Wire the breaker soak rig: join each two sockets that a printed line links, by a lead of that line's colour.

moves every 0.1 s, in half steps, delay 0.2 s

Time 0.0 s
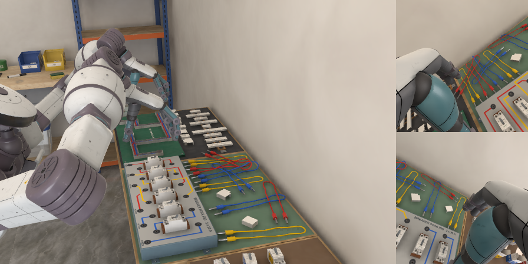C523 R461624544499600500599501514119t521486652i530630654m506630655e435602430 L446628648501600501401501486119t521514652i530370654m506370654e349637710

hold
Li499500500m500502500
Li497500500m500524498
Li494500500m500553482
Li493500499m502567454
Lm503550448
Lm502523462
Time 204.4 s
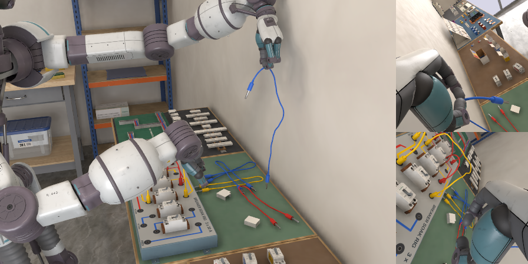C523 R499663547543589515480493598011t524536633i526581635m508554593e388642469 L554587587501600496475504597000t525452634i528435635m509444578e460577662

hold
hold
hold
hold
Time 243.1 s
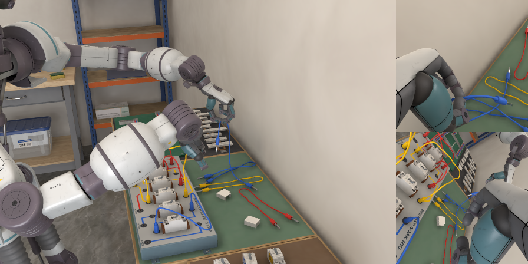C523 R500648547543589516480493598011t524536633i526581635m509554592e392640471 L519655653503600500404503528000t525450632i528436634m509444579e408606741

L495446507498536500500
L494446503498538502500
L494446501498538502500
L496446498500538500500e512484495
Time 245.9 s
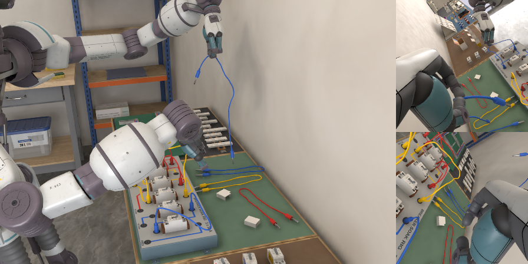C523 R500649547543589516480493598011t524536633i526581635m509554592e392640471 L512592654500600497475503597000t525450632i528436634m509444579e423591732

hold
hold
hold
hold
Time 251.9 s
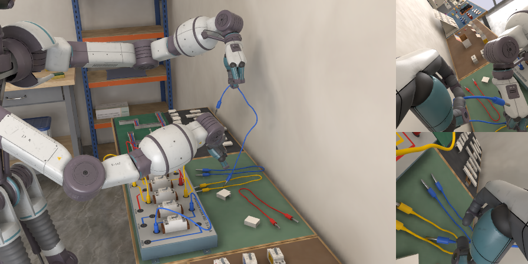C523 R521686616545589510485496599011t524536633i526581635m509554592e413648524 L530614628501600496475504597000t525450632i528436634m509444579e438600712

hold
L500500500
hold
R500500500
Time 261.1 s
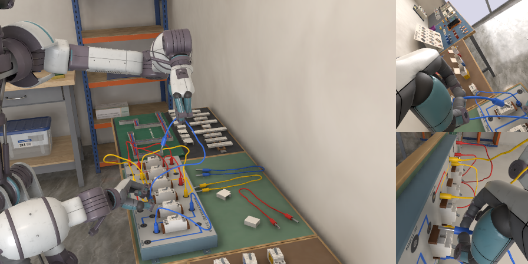C523 R458684552584544530476481595000t524544632i528571634m509556579e325659453 L485617554501600496475504597000t525450632i528436634m509444579e452604684

hold
hold
R500500500500500498500
R500506500498500496500
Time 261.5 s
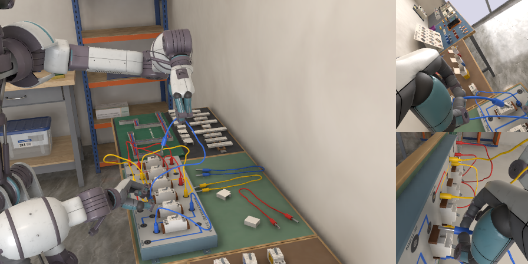C523 R458684552584544530476482595000t524544632i528571634m509556579e325659453 L485617554501600496475504597000t525450632i528436634m509444579e452604684

R500510502498500496500
R500512502497500494500
R500512500
R500512500498500498500
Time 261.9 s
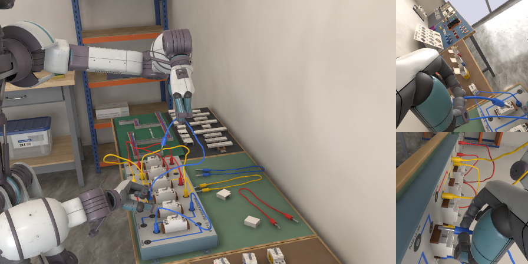C523 R459685553586542530475483595000t524544632i528571634m509556579e324661454 L485617554501600496475504597000t525450632i528436634m509444579e452604684

R500512500
R500512500
R500512500
R500510500
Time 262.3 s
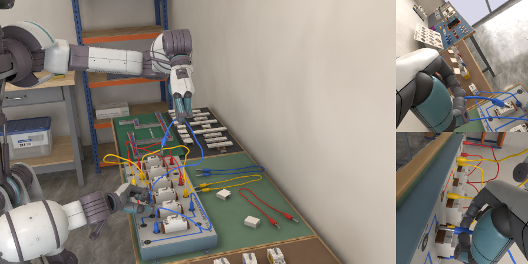C523 R459688553586542529475485596000t524544632i528571634m509556579e324662455 L485617554501600496475504597000t525450632i528436634m509444579e452604684

R500508500
R500504500
hold
hold
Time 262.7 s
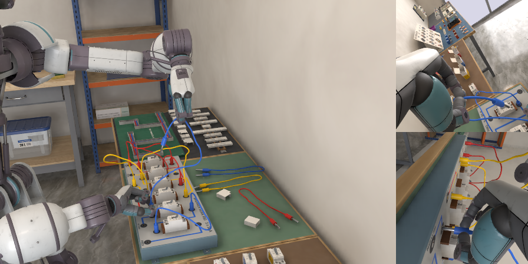C523 R459690553586542529475485596000t524544632i528571634m509556579e324663456 L485617554501600496475504597000t525450632i528436634m509444579e452604684

R500508500499500506500
R500516500497500510500
R500522500497500508500
R498528500
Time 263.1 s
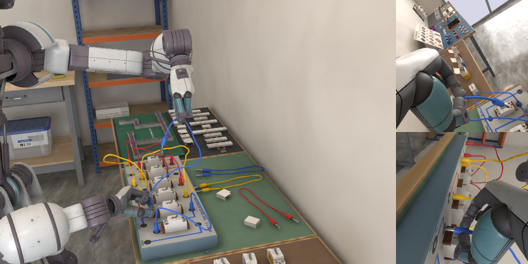C523 R459691553585545529476485596000t524544632i528571634m509556579e325662455 L485617554501600496475504597000t525450632i528436634m509444579e452604684

R498528500e497508506
R498530500e497508506
R500526500t507521489e497508508
R498524500e495508507
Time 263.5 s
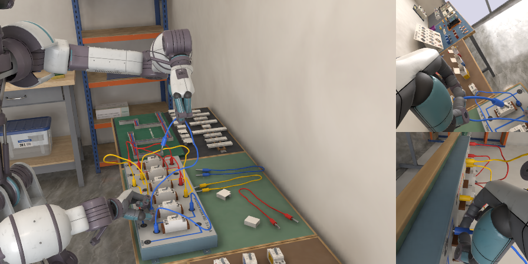C523 R459696553584546528476485596000t523544632i528571634m509556579e325663456 L484617554501600496475504597000t525450632i528436634m509444579e452604684

Rt505520489i504480488
R500522500
R500512500
R500504500
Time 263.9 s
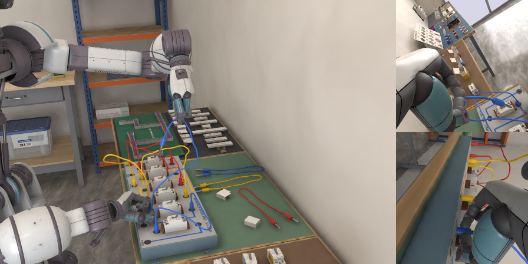C523 R459696553584547528476485596000t520545631i527571634m509556579e325663456 L484617554500600496475504597000t525450632i528436634m509444579e452604684

R500502500
hold
hold
hold
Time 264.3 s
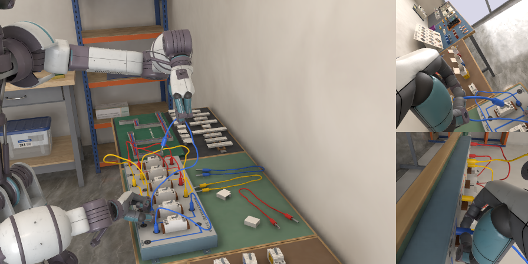C523 R459696553584547528476485596000t521545632i527571634m509556579e325663456 L485617554501600496475504597000t525450632i528436634m509444579e452604684

hold
hold
R500502500t505517491i504483490
R498500500t502507497i501492497
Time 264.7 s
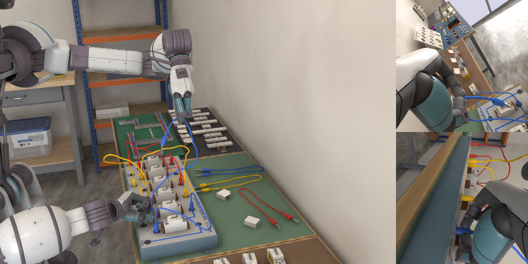C523 R459696553584547528476485596000t521544632i527571634m509556579e325663456 L485617554501600496475504597000t525450632i528436634m509444579e452604684

Rt500499500i500499500
R496496498i500501500
R494480497
R490462497t500500499i500501499
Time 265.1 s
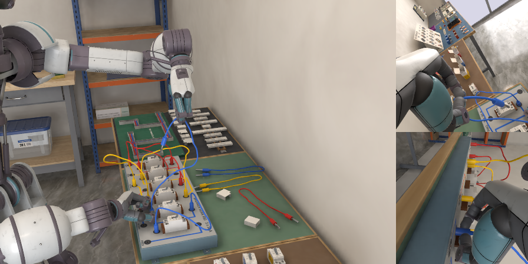C523 R458696553584547528476485596001t521542632i527572635m509556579e325662456 L485617554501600496475504597000t525450632i528436634m509444579e452604684

R477438494t500498499i500502499
R467420491500500502500t501494500i499507500m500499503e491446453
R473404489499500506500t502494501i499508501m500499508
R483396490497500510500m500498509
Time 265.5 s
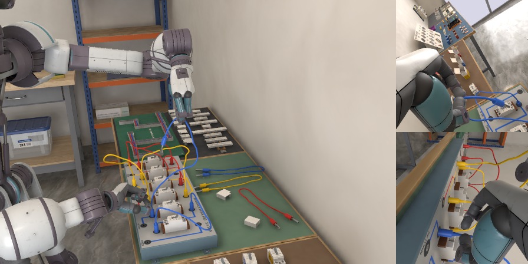C523 R453683551584547528476485596004t521540631i527574634m509555579e323655449 L485617554501600496475504597000t525450632i528436634m509444579e452604684

R497392492497500514500t502498501m500499509
R508392495498500516500t501499501m500500506
R514392495498500516500m500501504
R516390494497500514500m500501503
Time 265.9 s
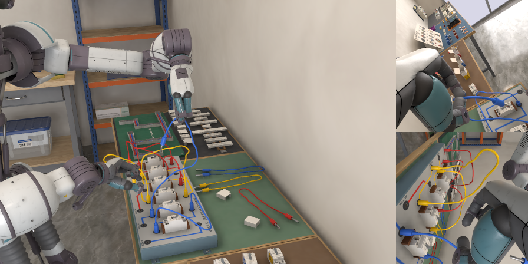C523 R451660550579556527478485596010t524536633i526580635m509554590e330642441 L485617554501600496475504597000t525450632i528436634m509444579e452604684

R518390494497500514500
R526394495497500514500
R548410493497500512500
R566428493497500508500
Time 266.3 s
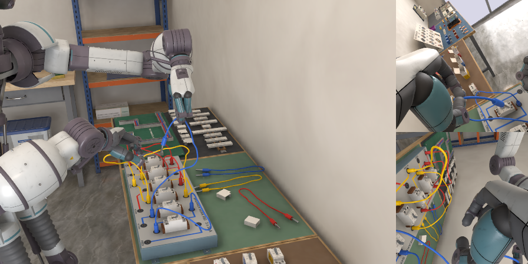C523 R455637548572564525480485597011t524536633i526580635m509554593e344634439 L484617554501600496475504597000t525450632i528436634m509444579e452604684

R566448495498500504500
R552466497
R528484497
hold
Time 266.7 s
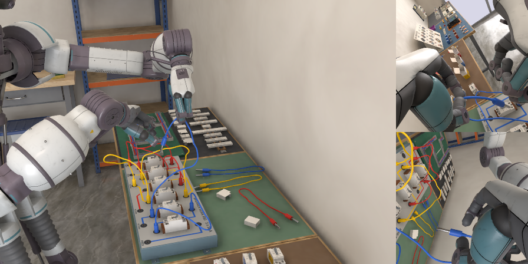C523 R468625547569568524480486597011t524536633i526580635m509554593e359631443 L485617554500600497475503597000t525450632i528436634m509444579e452604684

R498498500
hold
hold
hold
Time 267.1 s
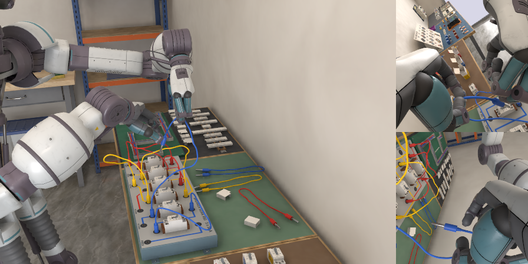C523 R469623547570567524480486597011t524536633i526580635m509554593e360631443 L484616554501600496475504597000t525450632i528436634m509444579e452604684

R495514511500500502500
R492528521e496506504
R501534526e505512510
R513530525500500502500
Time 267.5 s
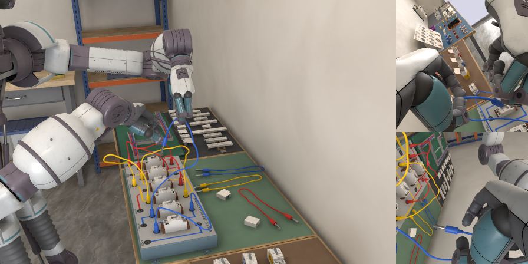C523 R468627549569568524480486597011t524536633i526580635m509554593e360632444 L485617554500600496475504597000t525450632i528436634m509444579e452604684

R520526518
R525510510
R517502504
hold
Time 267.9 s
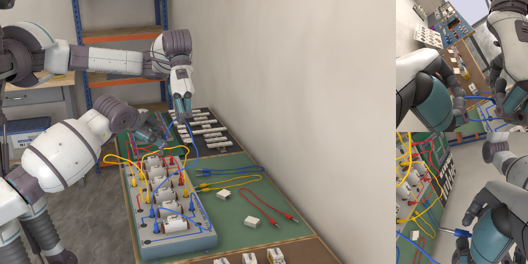C523 R472631553568569524480485597011t524536633i526580635m509554593e364635447 L485617554501600496475504597000t525450632i528436634m509444579e452604684

L498500500
hold
hold
hold
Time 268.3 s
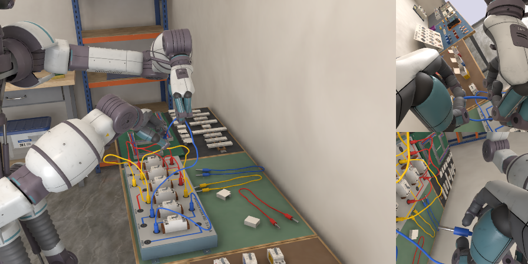C523 R472631553568569524480485597011t524536633i526580635m509554593e364635447 L484617554501600496475504597000t525450632i528436634m509444579e452604684

hold
hold
hold
Rt500504500i500496500
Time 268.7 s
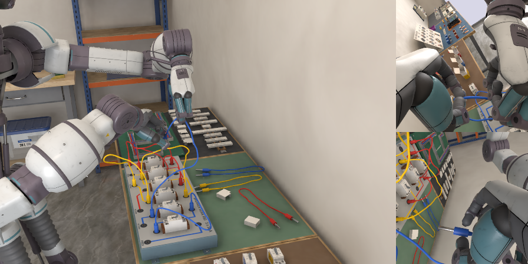C523 R473632553568569524480485597011t524536633i526580635m509554593e364635447 L485617554501600496475504597000t525450632i528436634m509444579e452604684

Rt500505500i500495500
hold
Ri500495500
Rt500502500i500495500
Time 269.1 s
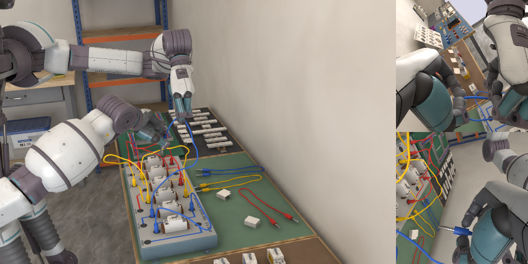C523 R472632553568569524480485597005t524540633i526576635m509554593e364635447 L485617554501600496475504597000t525450632i528436634m509444579e452604684

hold
Rt500499500i500498500
Rt501504497i501495497m500500499
Rt502513493i503487493m500499496
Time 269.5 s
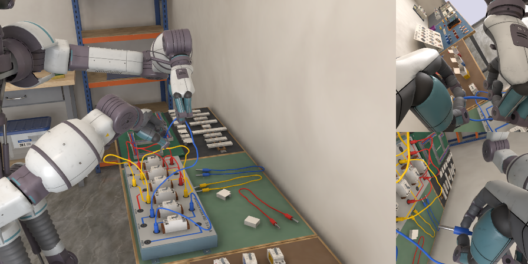C523 R472632553568569524480485597002t524541634i527573636m509554593e364635447 L485617554501600496475504597000t525450632i528436634m509444579e452604684

Rt503521489i504481488
Rt503521490m500500496
Rt503521490i503481489m500500496
Rm500500496
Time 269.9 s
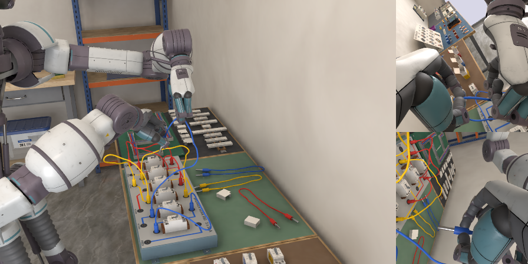C523 R472632553568569524480485597000t524543632i528570634m509554589e364635447 L485617554501600496475504597000t525450632i528436634m509444579e452604684

Rm500500496
Ri504480488m500500496
R498500498 L496500498t502484490i503515490m500501502
R491500495m500500496 L491500495t501497497i501502497m500501506
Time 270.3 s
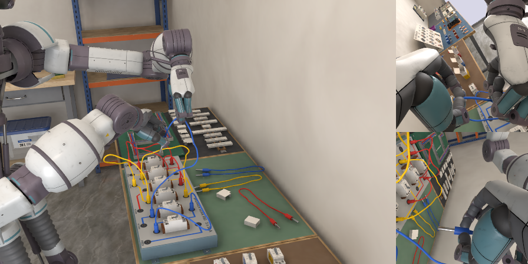C523 R472632553568569524480485597000t523544632i528570635m509554584e364635447 L485617554501600496475504597000t525450632i528436634m509444579e452604684

R485500489 L485500489t499509502i498489501m500503510
R479500486 L479500486t499513502i497485501m500500509
R472500483t505521489m500501498 L472500483t500513502i497485502m500499508
R466500477 L466500479t500507500i499492501m500499505
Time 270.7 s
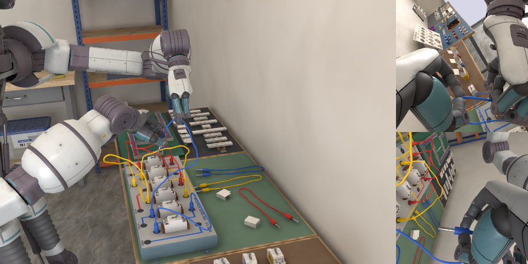C523 R469632551568569524481485597000t523544632i527570635m509554580e361634445 L482617552501600496475504597000t524456633i527427634m509446588e452604683

R452500467502500496500 L491498489t500502500
R439502456505500487500 L533494505t500499500
R442530458506500481500 L568492517i500501500e502486502
R454568466508500479500e385496471 L587490524i500502500
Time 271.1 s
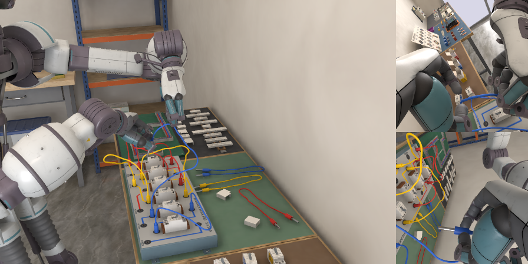C523 R459631544571565525480485597000t523544632i527570635m509555579e347632439 L481616550501600496475504597010t524463633i526419635m509445593e453604681

R472594481510500475500e398512488 L601490526500498500500
R487608491511500473500e417544512 L607490528500496500500
R496614498510500475500 L605492528500486498500
R498610500508500477500 L599492526500472498500
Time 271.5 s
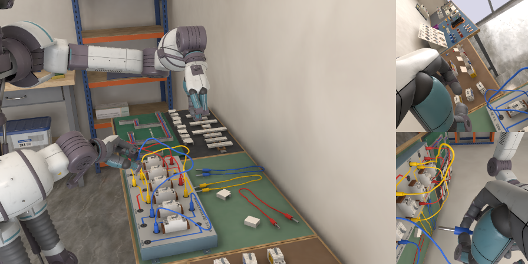C523 R453649540582550529477482596000t523544632i527570635m509555579e325636437 L502614555500600496474503596009t524462633i526421635m509445593e454601680

R496608500506500481500 L585504526502464498500
R496608500 L571520525502462498500
R498596502500502496500e474552543 L557536523500462498500
R500576502e485534530 L546546522500462498500
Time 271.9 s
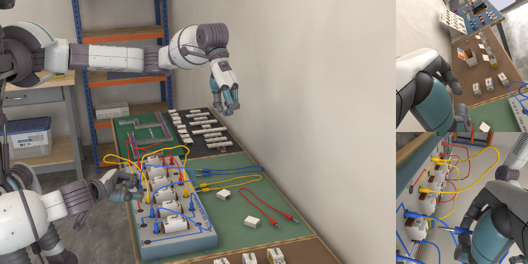C523 R453672540587537531475480595000t523544632i527570635m509555579e313654449 L521615561500600497452503588009t524462633i526421635m509445593e455599678

R500550500 L538554520502460498500
R498522500 L530560517502460498500
L523552514500462496500
R500498500 L521554514500462498500e494516505
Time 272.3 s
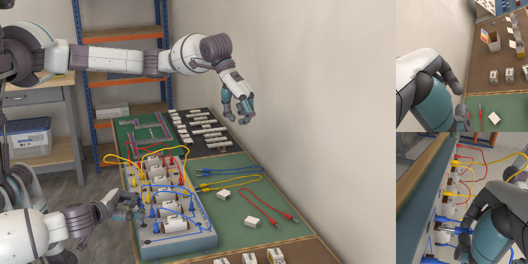C523 R453684540588537530476481595000t523544632i527570635m509555579e311660453 L530626565501600497429503570009t524462633i526421635m509445593e454603680

L521558514502462500500
L524554516502462498500
L523554514502462498500
L523556514500462498500
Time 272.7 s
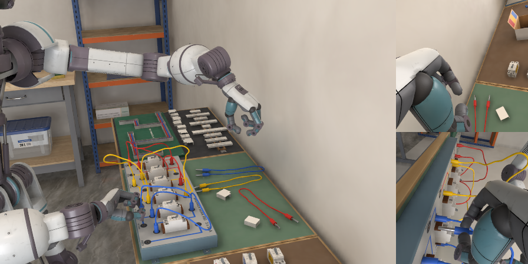C523 R453683540588537530476481595000t523544632i527570635m509555579e311660453 L535637568503600498412503547009t524462633i526421635m509445593e453607679

L523554514500462498500
L524556516502462500500
L524558516502464500500
L526562516502464498500e499520474
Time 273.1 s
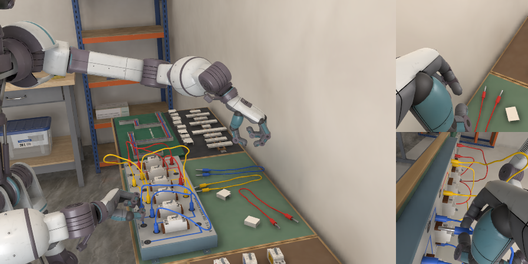C523 R453683540588537530476481595000t523544632i527570635m509555579e311660453 L541649572503600499402503520009t524462633i526421635m509445593e452612676

L526568516502462498500e501522470
L523574514502462498500e500528464
L517588510502464500500e496538462
L513594505502468500500e494540460
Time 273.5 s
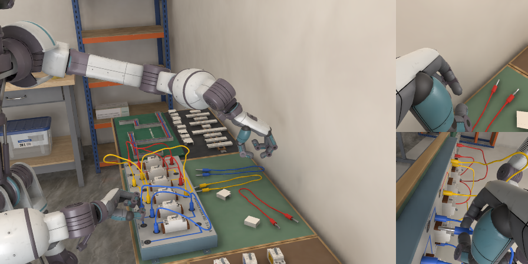C523 R453684540588537530476481595000t523544632i527570635m509555579e311660453 L546664575503600500400503492009t524462633i526421635m509445593e452618669

L506604503500478498500e489544467
L500610502500490498500e484546478
L498598500e484538483
L498582498e488532485
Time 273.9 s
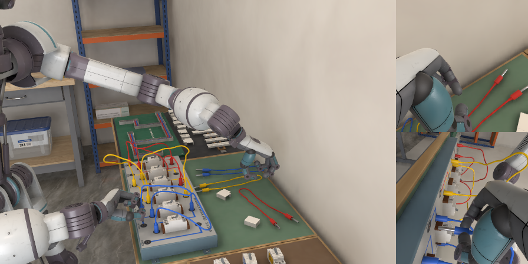C523 R453683539588537530476481595000t523544632i527570635m509555579e311660453 L548686576503600500403503475009t524462633i526421635m509445593e450627662

L500550500
Rt505520490m500501500 L498522500
hold
hold
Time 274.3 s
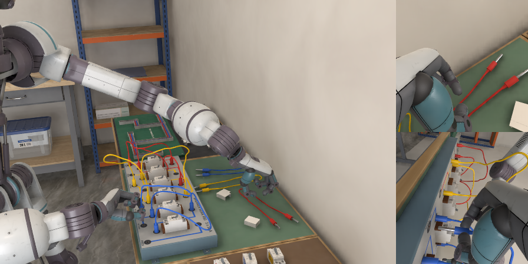C523 R453683540588537530476481595000t523544632i527570635m509555579e311660453 L548698576503600501403503475009t524462633i526421635m509445593e448632660

hold
hold
hold
L500498498
hold
